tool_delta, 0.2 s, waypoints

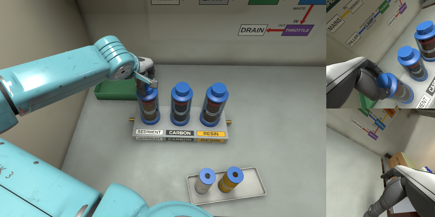R 513 413 138, 0 100 0, 53 0 85, 96, tips 15 -12 123, 21 106 124, 4 106 125. L -64 455 404, 0 100 0, -28 0 -96, 36, tips 15 -21 124, 21 -73 126, 4 -72 125. Base. Camera 671, -2 82 58, 100 2 0

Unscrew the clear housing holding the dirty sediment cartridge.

R500500500 L501500500500500452485t503489498i499509498m500504499 B500500500
